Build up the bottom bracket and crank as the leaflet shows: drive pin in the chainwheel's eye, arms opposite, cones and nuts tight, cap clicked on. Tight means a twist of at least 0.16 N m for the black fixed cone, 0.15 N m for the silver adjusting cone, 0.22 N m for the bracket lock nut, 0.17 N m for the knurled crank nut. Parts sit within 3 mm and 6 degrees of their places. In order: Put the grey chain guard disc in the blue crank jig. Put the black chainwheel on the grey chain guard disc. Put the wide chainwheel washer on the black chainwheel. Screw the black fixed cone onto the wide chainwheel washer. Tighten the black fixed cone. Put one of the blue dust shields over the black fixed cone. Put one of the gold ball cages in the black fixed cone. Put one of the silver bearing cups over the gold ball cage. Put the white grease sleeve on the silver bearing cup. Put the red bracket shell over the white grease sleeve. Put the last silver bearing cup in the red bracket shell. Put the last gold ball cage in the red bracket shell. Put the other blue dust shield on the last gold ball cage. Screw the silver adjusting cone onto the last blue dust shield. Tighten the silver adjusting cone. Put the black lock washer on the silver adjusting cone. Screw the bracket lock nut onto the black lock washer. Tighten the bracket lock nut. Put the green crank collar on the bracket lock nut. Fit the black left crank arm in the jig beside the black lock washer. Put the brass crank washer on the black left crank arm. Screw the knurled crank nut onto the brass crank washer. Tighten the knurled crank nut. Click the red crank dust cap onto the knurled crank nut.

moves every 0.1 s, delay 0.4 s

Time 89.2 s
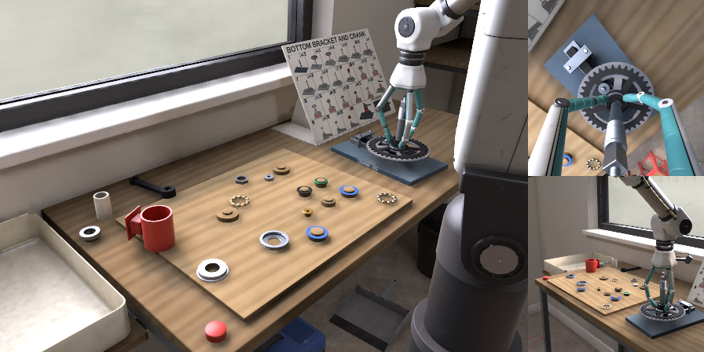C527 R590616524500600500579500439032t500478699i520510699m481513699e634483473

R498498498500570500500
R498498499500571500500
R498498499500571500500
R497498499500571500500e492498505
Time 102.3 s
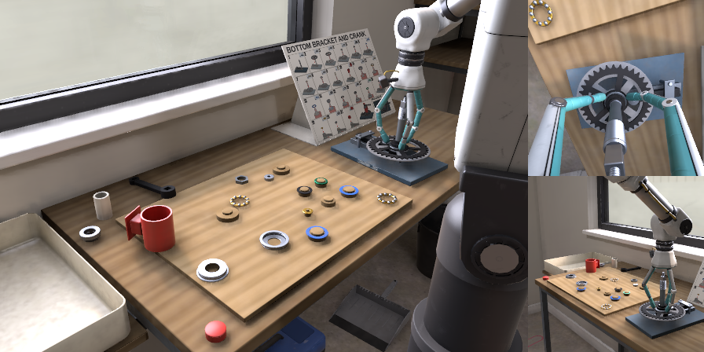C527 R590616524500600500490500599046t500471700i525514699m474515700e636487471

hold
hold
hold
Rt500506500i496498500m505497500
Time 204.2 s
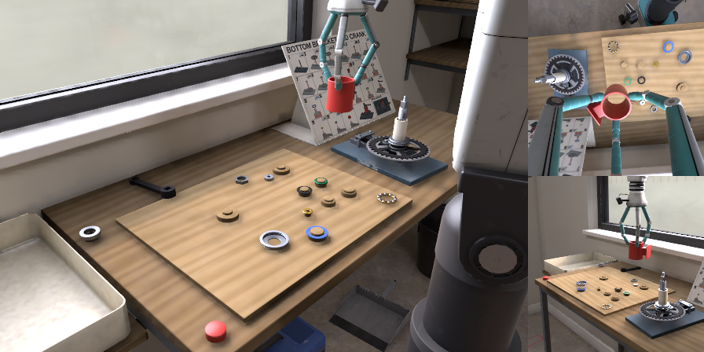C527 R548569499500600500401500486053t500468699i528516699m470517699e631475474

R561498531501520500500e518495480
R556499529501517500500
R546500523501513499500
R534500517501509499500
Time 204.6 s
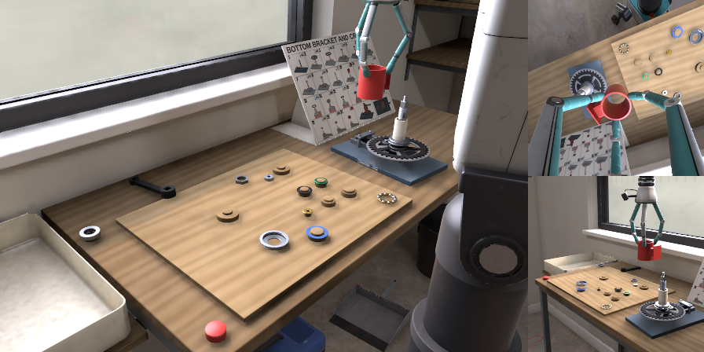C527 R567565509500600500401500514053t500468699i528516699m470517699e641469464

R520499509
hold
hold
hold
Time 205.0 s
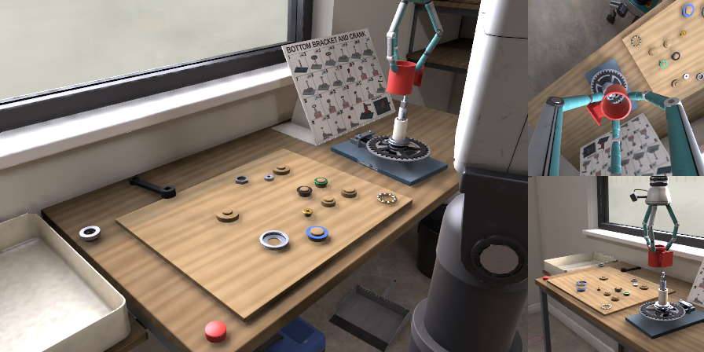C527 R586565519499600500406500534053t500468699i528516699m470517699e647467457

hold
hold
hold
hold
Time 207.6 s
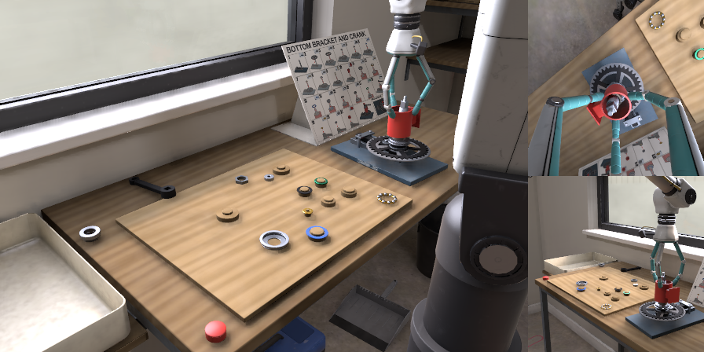C527 R589596525507600498406507534053t500468699i528516699m470517699e637476469

hold
hold
hold
Ri479488494m520487494
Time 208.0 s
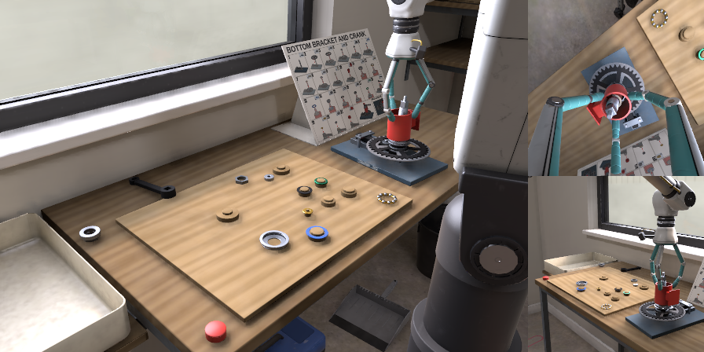C527 R589598525508600499406508533053t500468699i528516699m470517699e636476470

hold
hold
hold
hold
R500497498
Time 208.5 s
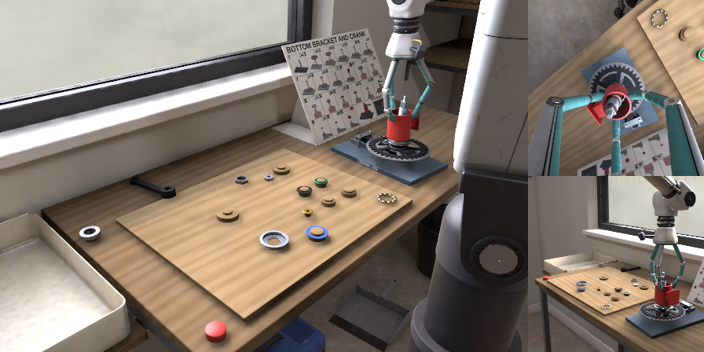C527 R589598525508600499406508533053t500468699i529515699m471517699e636476470

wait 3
R500497498m520486494
hold
hold
R500499499
R500501499
R501501498
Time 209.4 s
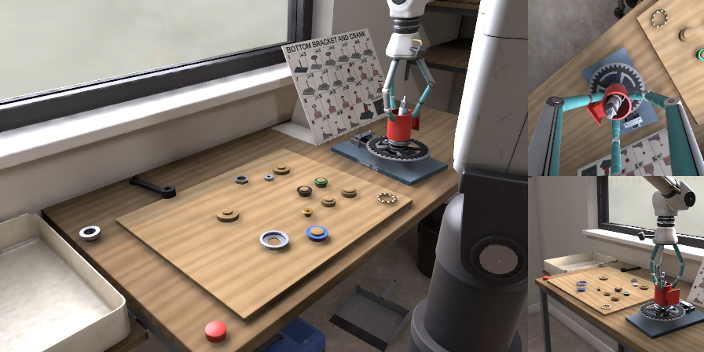C527 R589598524508600499406508533053t500468699i528515699m471517699e636476470

hold
R502498497500500500500
R503498497
hold
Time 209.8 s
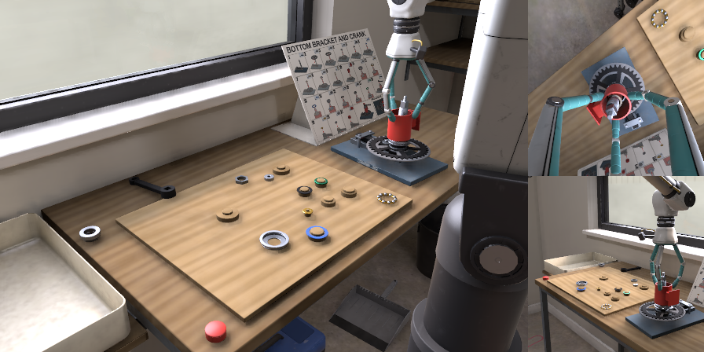C527 R589598525508600499406508533053t500467699i528515699m470516699e636476470

R501499498
R501499498501500501500
R502500497502500503500
R503500497502500505500
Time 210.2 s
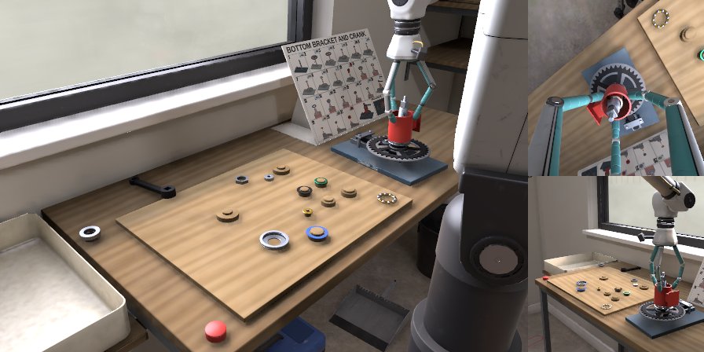C527 R589599524508600499406507533053t500467699i528515699m470516699e636476470

R503501497502500505500
R502501498
R501502498501500502500
hold
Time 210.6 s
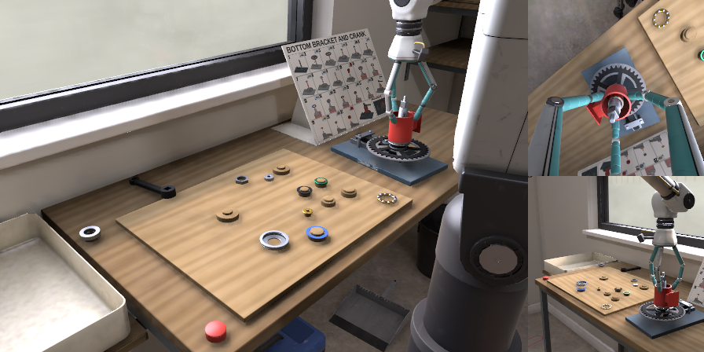C527 R590599524506600500406506533053t500467699i528515699m470516699e637476469

hold
hold
hold
R499499499t500508499i490494498m511493498
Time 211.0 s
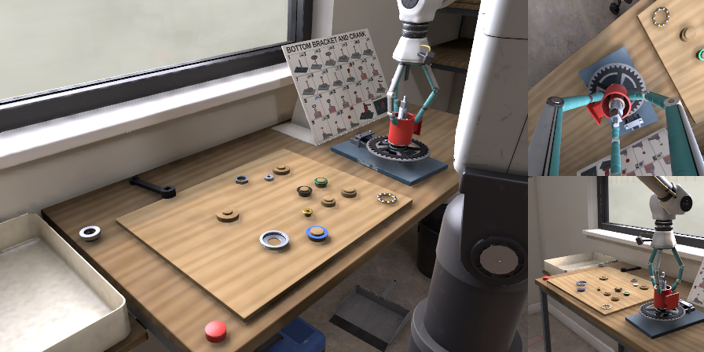C527 R591600524502600501406501533053t500467699i528515699m470516699e639476467

Rt500501500i500500501m500500501
Rt500499500i501500500m499500500
Rt500499500i501501500m499501500
Rt500498499i501501499m499501499
Rt500498500i502501500m498501500
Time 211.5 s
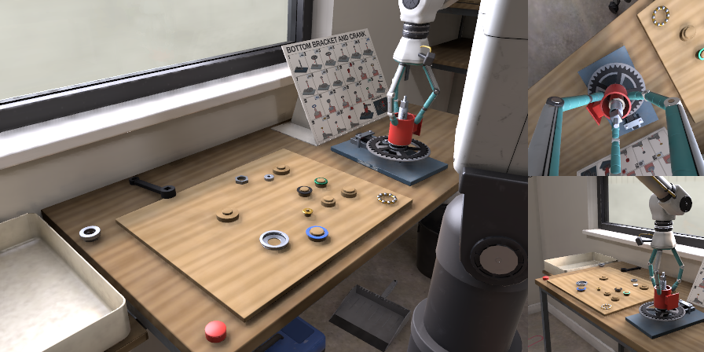C527 R590600524501600501406500534054t500467699i528515699m470516700e639476467

Rt500495500i505503500m496503500
R500498498m497502500
hold
Ri501501500
R500493499
R500482499499500501500
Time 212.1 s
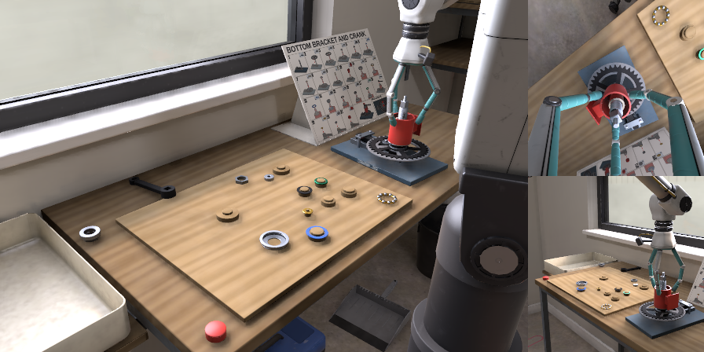C527 R590600524501600502406500534065t500461699i533518699m466519700e639476467

R500468499498500501500
R499454499e511494489
R499450498e510492489
R499455499
R500468498
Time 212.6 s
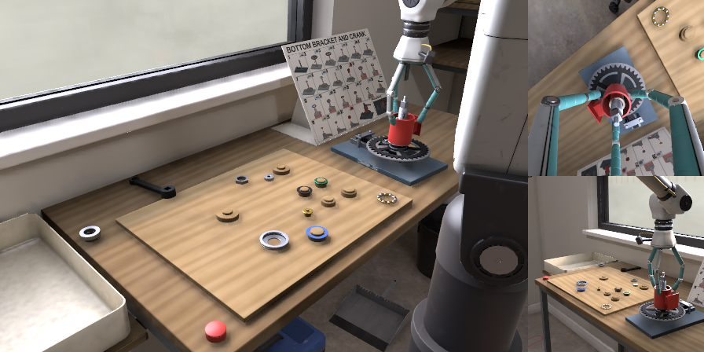C527 R591599524501600501406500534068t500460699i535519699m465520700e640475467

hold
hold
hold
hold
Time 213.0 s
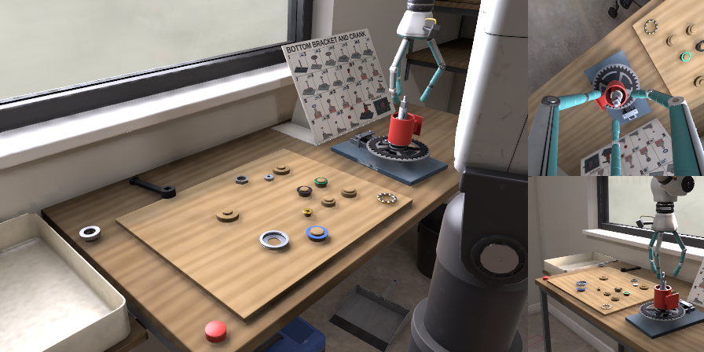C527 R590586524500600500406500534068t500460699i535519699m465520700e644472462

hold
hold
hold
R499499499
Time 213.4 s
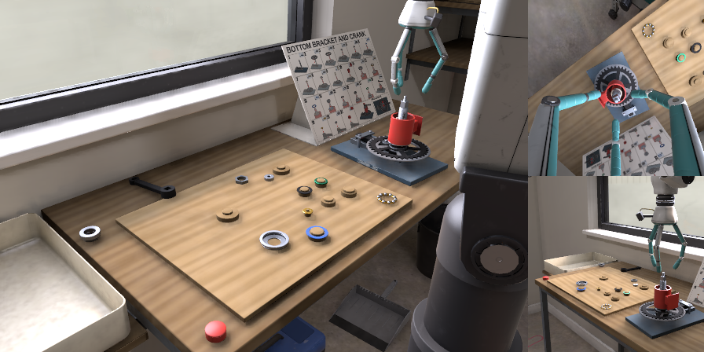C527 R591580524500600500406500534068t500460699i535519699m465520700e644470461

R499499500
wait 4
R498499499 B499500500
R496499499 B497500500
R494499500 B494499500
R492498501 B492499501
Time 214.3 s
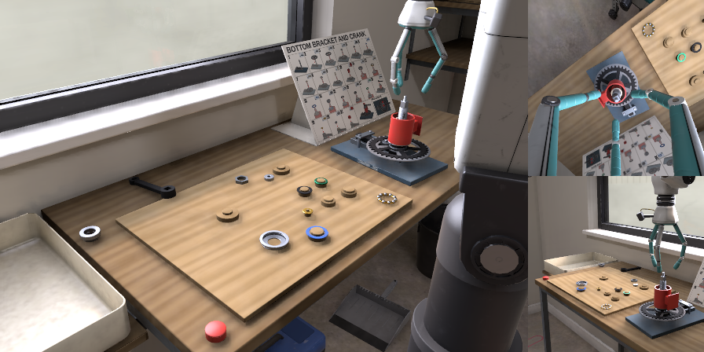C527 R591580524500600500406500534068t500460699i535519699m465520700e644470461

R490499502 B490499501
R487499503 B488499501
R484499503 B486499501
R483498503 B485499501
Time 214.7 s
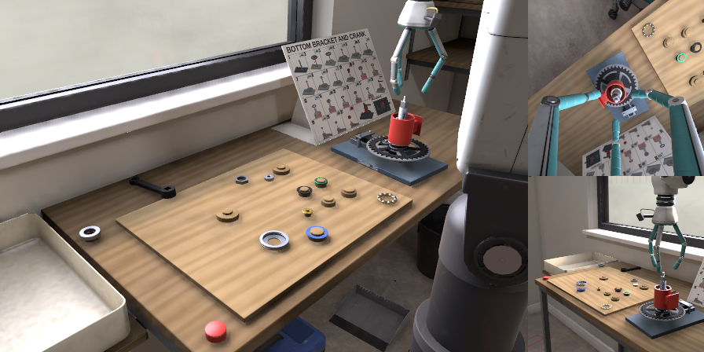C527 R591580524500600500406500534068t500460699i535519699m465520700e645470461

R483498503500501500500 B485499501
R482498504 B484498501
R481499504 B484498501
R482499504e490512511 B484499501
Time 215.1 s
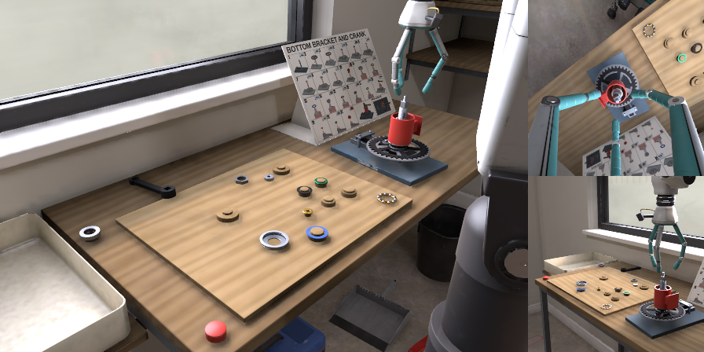C527 R591580524500600500406500533068t500460699i535519699m465520700e647471463

R483499503e489511511 B485499500
R483498503 B486499500
R485498503 B488499501
R486499503 B489499501
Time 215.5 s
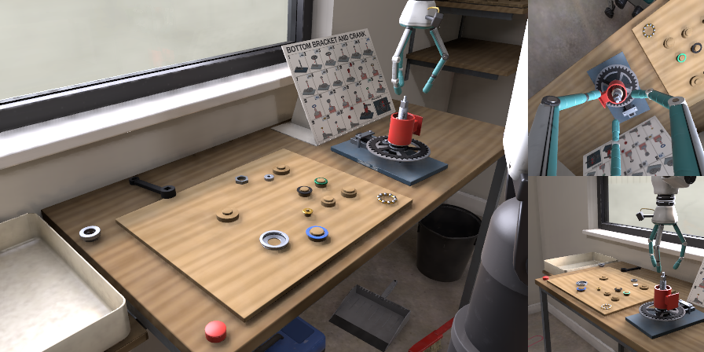C527 R591580524500600500406500534068t500460699i535519699m465520700e649472465

R488499502 B491499501
R491499501 B493499500
R494499500 B495500500
hold
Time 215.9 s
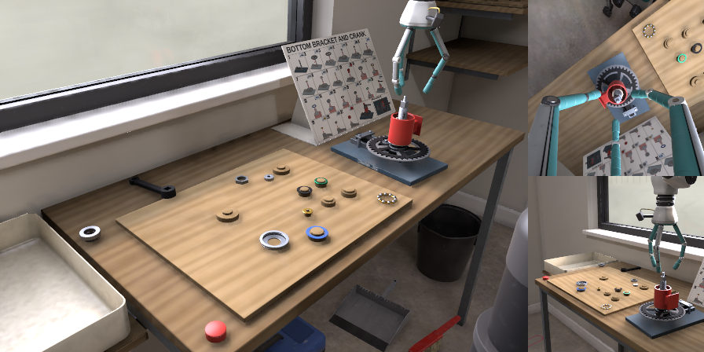C527 R591580524500600500406500534068t500460699i535519699m465520700e652475466

hold
hold
R499498499
hold
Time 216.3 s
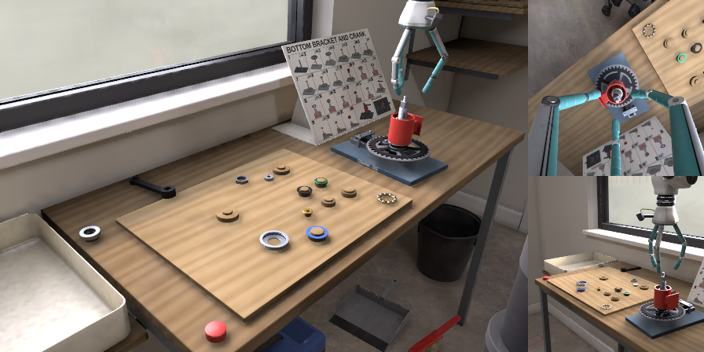C527 R591580524500600499406500533068t500460699i535519699m465520700e653476467

hold
hold
R495492494
R489487488500498500500
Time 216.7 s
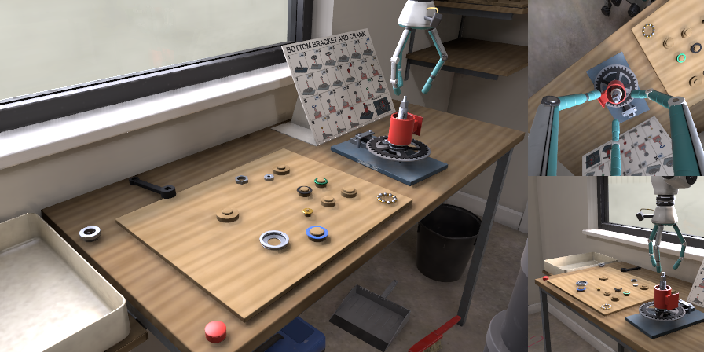C527 R591580524500600500406500533068t500460699i535519699m465520700e653476467

R476488476501492500500
R465495465500486500500
R458503459500481500500
R456509458500478500500
R458513460500477500500e483512513
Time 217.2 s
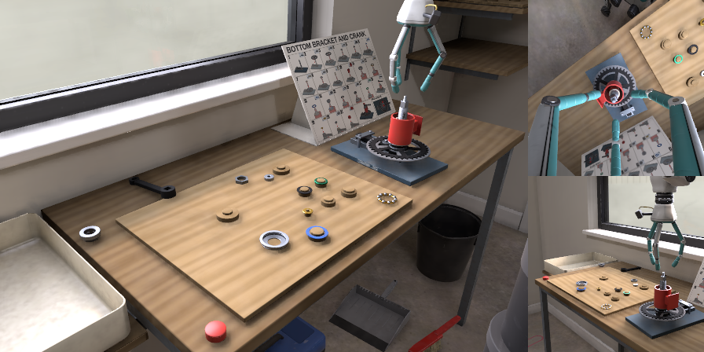C527 R589578522500600500405500532068t500460699i535519699m465520700e653475467

R461514463500476500500e481515514
R464514465500476500500e482515513
R466514467499476500500
R468513468499476500500
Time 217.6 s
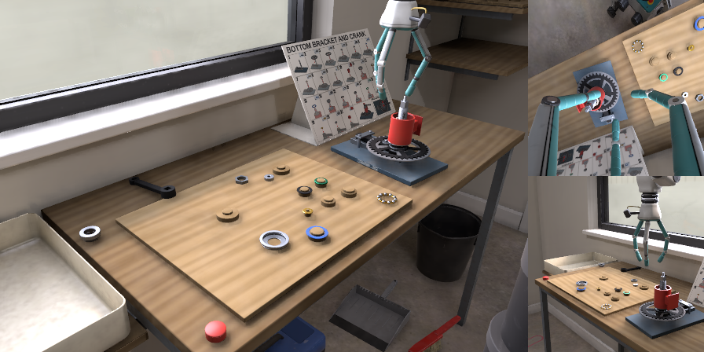C527 R575579510500600500401500512068t500460699i535519699m465520700e650476469

R469512469500476500500
R469511470500476501500
R470510470500476501500
R471509470500476500500
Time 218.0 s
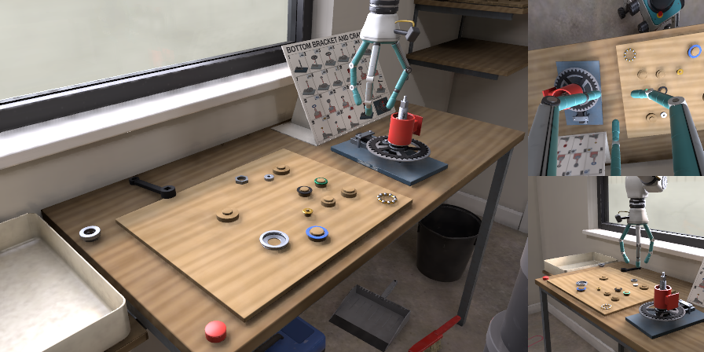C527 R563584499500600500401500484068t500460699i535519699m465520700e644481473

R471509471500476500500
R471509471500476500500
R472510472500476500500
R472510472500476500500
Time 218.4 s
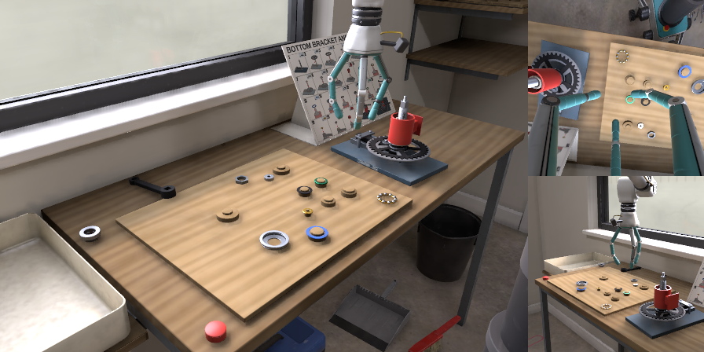C527 R553588490500600500409500458068t500460699i535519699m465520700e637485477

R472510472500476500500
R471509471500476501500
R471509471500476501500
R471509470500476500500
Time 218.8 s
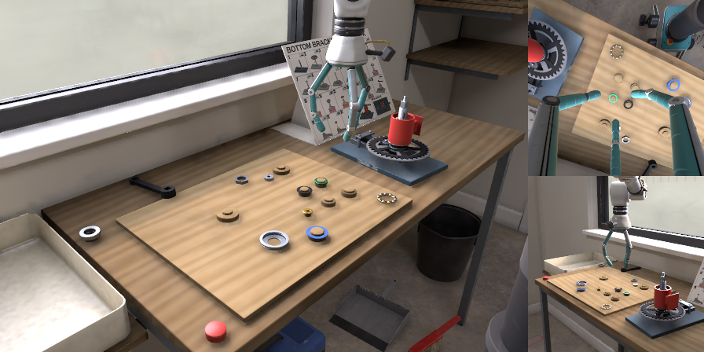C527 R544592482500600500422500437068t500460699i535519699m465520700e628490481

R471510470500476500500
R470510469500476500500e465517503
R471511468500476500500e466516502
R471511466500476501500e464516500
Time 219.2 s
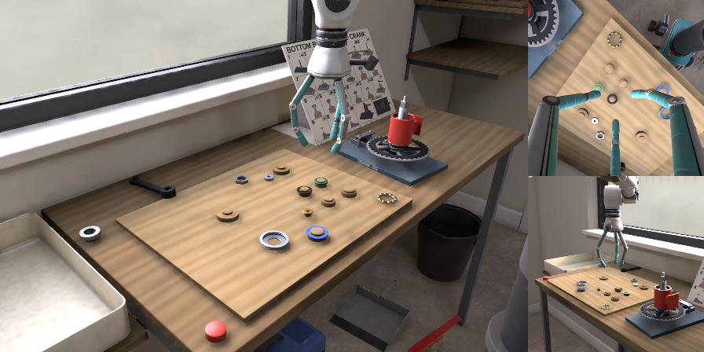C527 R534595473500600500442500418068t500460699i535519699m465520700e618496483

R471512464500476501500e464516499
R472512460500476501500
R474514456500476500500
R478516450501476500500
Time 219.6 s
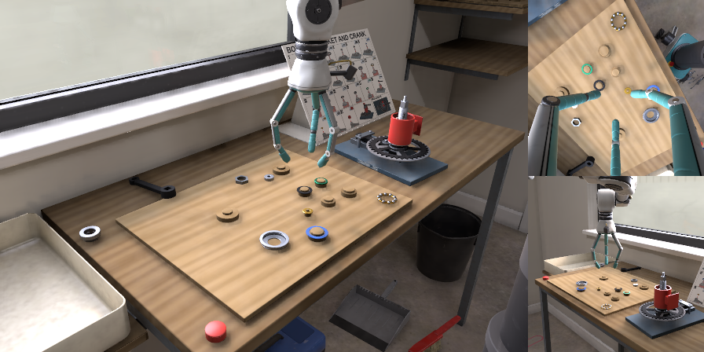C527 R523599462501600500470500405068t500460699i535519699m465520700e607502485

R481518445501477500500
R486522445500480501500
R490526450500485501500
R494527464500491500500
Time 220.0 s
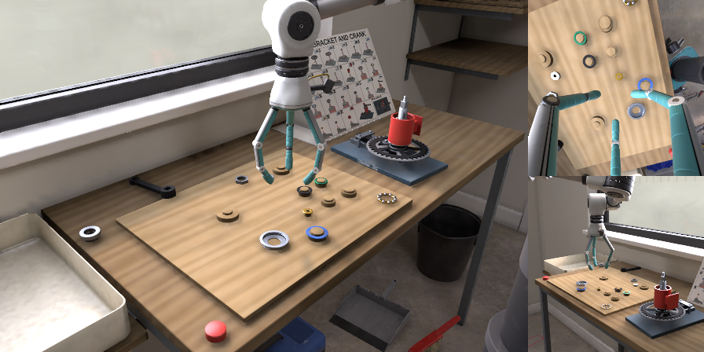C527 R513604450500600500497500400068t500460699i535519699m465520700e594508484

R497525478
R499517490
hold
hold
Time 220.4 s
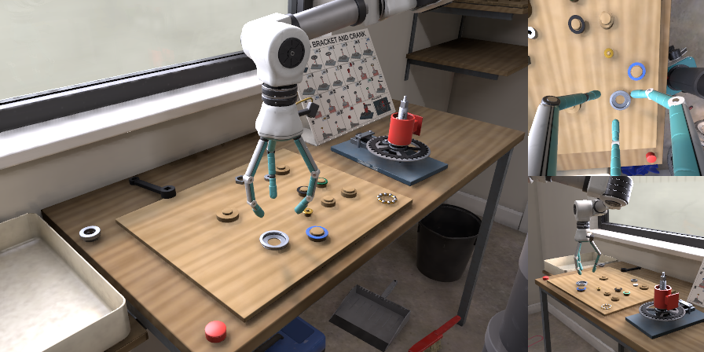C527 R508612433500600500519500402068t500460699i535519699m465520700e580516481

hold
hold
hold
R501499498
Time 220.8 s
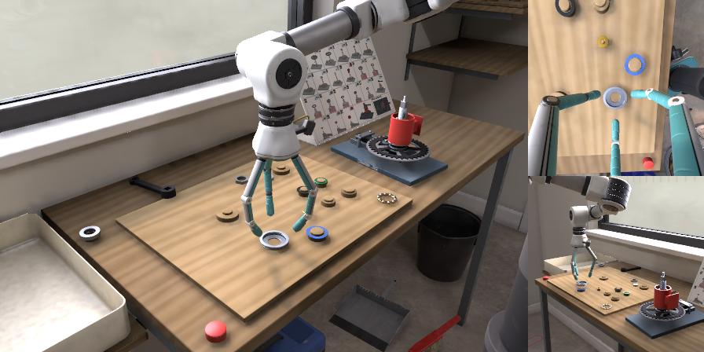C527 R507618430501600500521500402068t500460699i535519699m465520700e576520479

hold
R502499498
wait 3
R500506500
R499512500e500502500
R499517500e499503499
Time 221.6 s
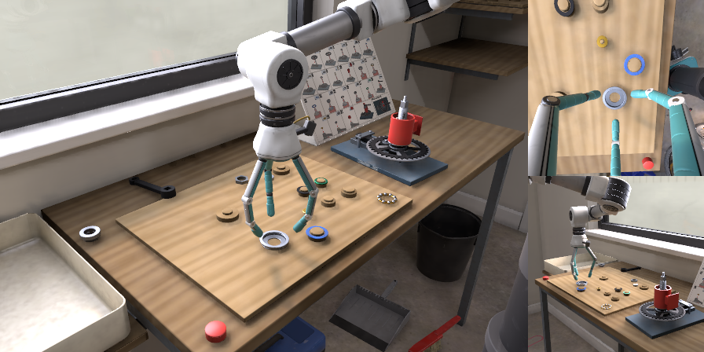C527 R508618429500600500521500402068t500460699i535519699m465520700e576520479

R499517500
R500516499
R501515499
R501510499
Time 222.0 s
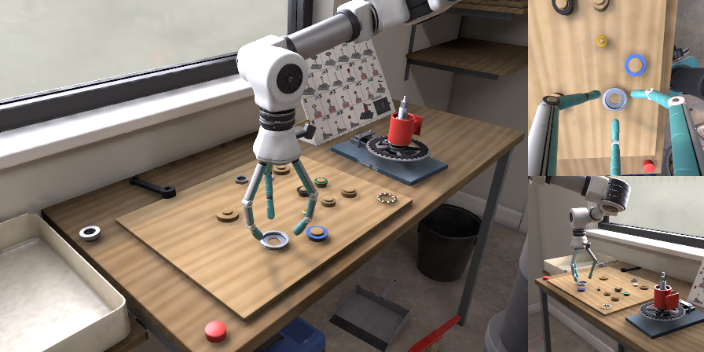C527 R508620430500600500521500402068t500460699i535519699m465520700e576521479

hold
hold
Rm500501500
hold
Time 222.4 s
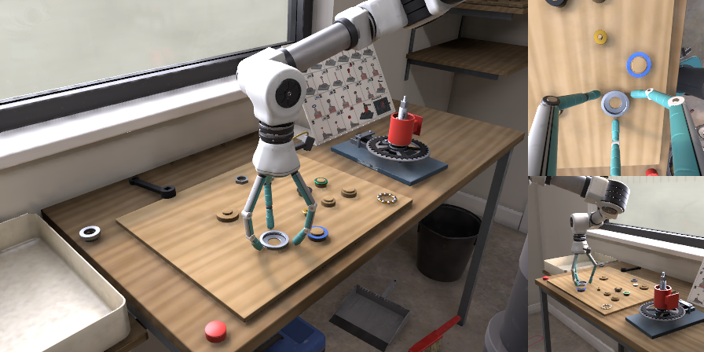C527 R508626430501600500521500402068t500460699i535519699m465520700e575523478

hold
R500499499i500501501m499501501
R500498498
Ri501501501
Ri501501500
hold
Rm499501500
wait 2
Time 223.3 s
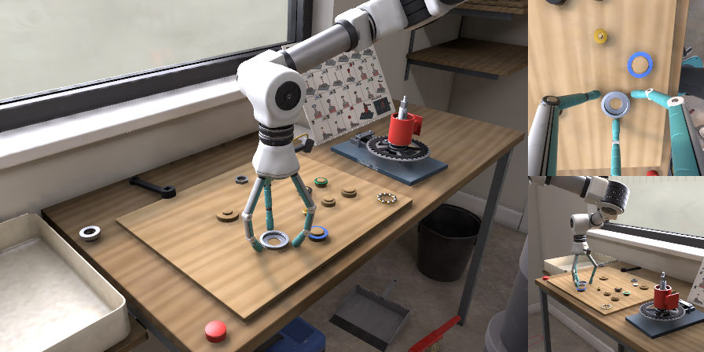C527 R507627430500600500521500402068t500460699i535520700m465520700e575523478

Rt500505500i496497500m504498500
Rm504497500
Rt500505500i495497500m505497500
Rt500504501i495497500m505497500
Rt500502500i496498499m504498499
Rt500507499i491495498m509495498
Rt500511497i487493496m513492496
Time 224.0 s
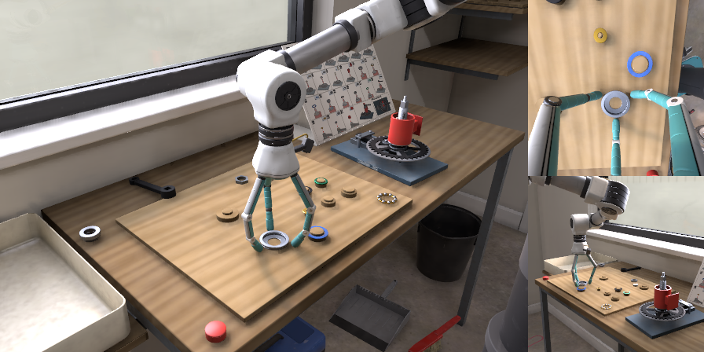C527 R507626430500600500521500402062t500464699i533519700m467519700e575523478

Ri487492497m513492497
Rm513492497
R501498499
hold
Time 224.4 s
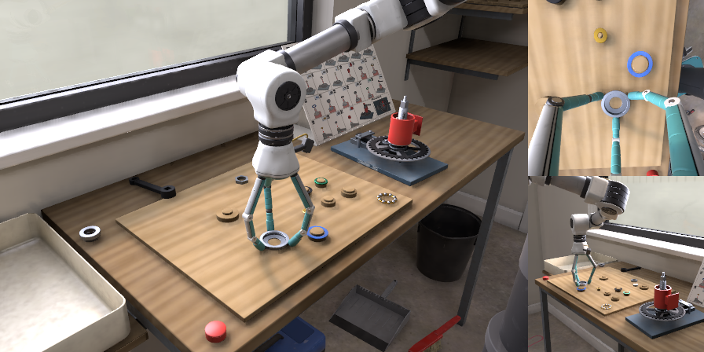C527 R507627430500600500521500402054t500467699i528516699m471517699e575523478

Ri487493497
hold
hold
R500491499
R500483499
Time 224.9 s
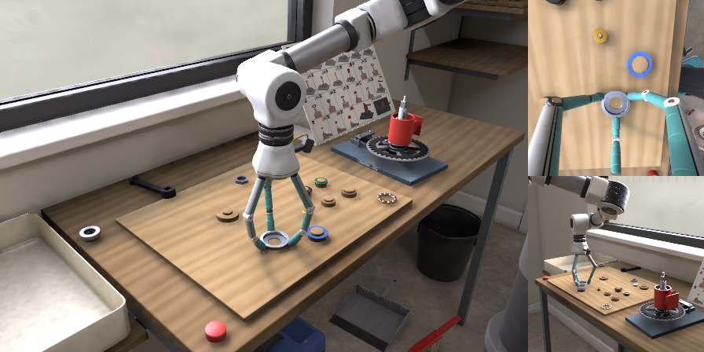C527 R507626430500600500521500402051t500468699i528516699m472516699e575523478

R501471503
R503463509
R506460522
R510461537
R515463549
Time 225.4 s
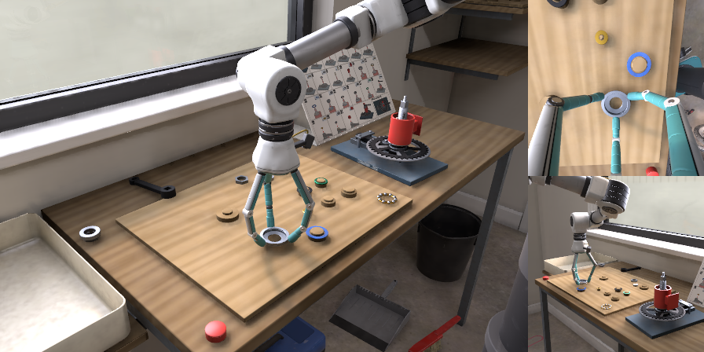C527 R507624430500600500521500402051t500468699i528516699m472516699e575522478

R521466556
R527467557
R534470555
R540471552
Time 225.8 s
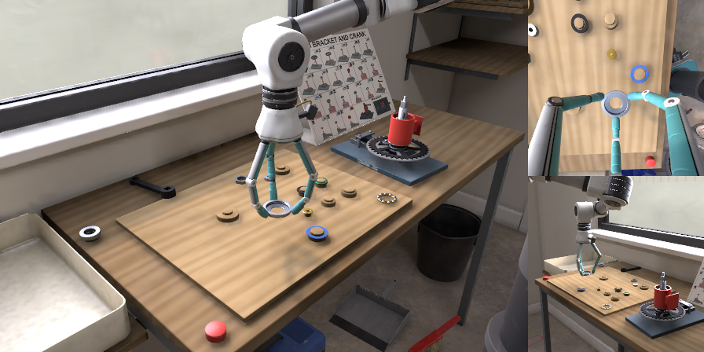C527 R509611438500600500521500402051t500468699i528516699m472516699e581516481

R545473550
R548474547
R549474546
R550475546
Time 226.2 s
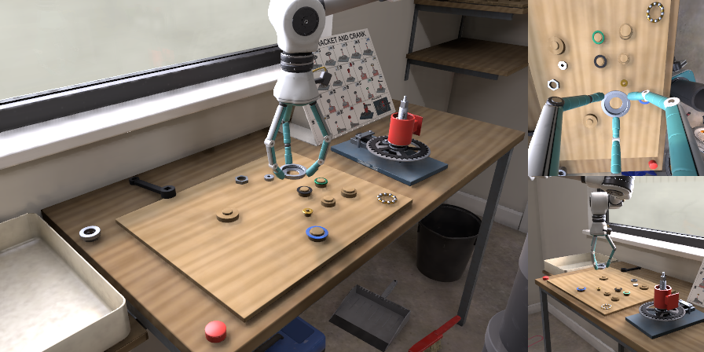C527 R519601457500600500521500402051t500468699i528516699m472516699e597507485

R550475546500500500500
R550475545e552472484
R550474545e547475482
R550473544e545478480
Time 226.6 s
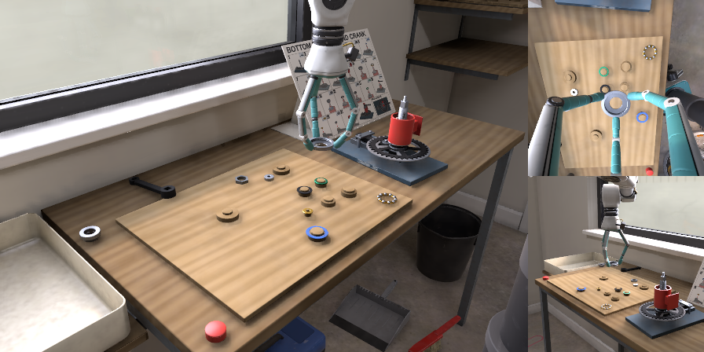C527 R534593473500600500521500402051t500468699i528516699m472516699e617496484

R551473545e539480480
R552478546e536483480
R552483547
R552490547
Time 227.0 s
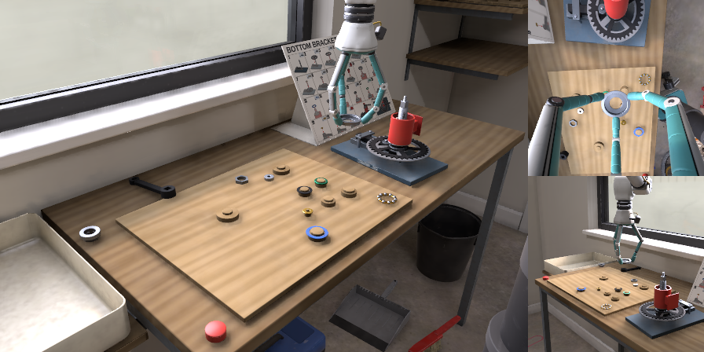C527 R551585488500600500521500402051t500468699i528516699m472516699e634487479

R553495547
R551499546
R548500544
R539501535e507501495
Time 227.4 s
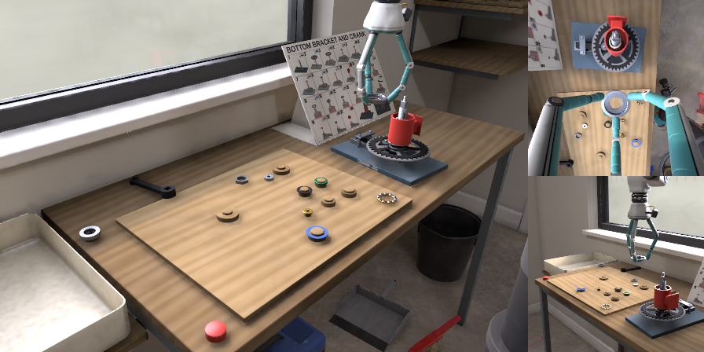C527 R568578504500600500521500402051t500468699i528516699m472516699e646480472

R529500526
R517500514
hold
R502498501501500500500
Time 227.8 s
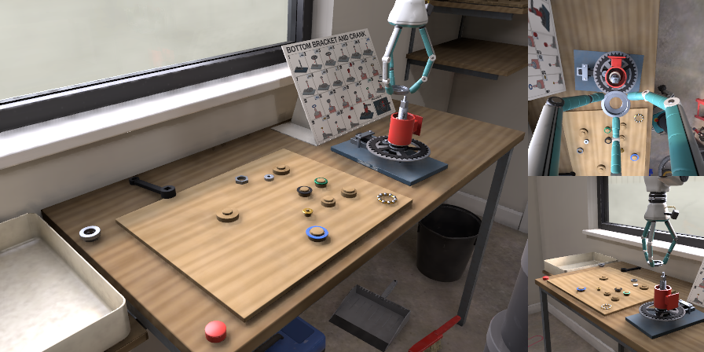C527 R585578519500600499521499402051t500468699i528516699m472516699e652477468

R500498499
hold
hold
hold
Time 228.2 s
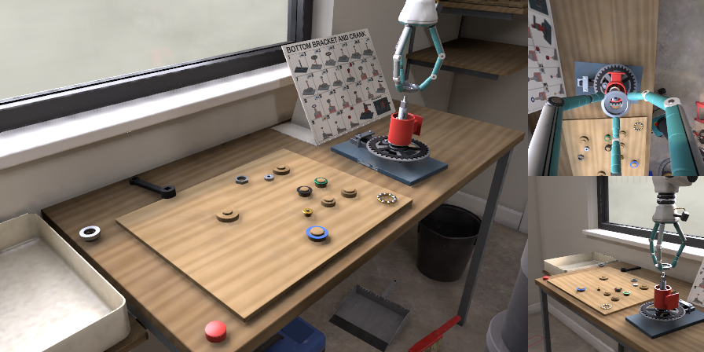C527 R591579524500600499521499402051t500468699i528516699m472516699e654477466

hold
R499498498
hold
Rm512491497
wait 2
R500509499
R500520499
R500533498
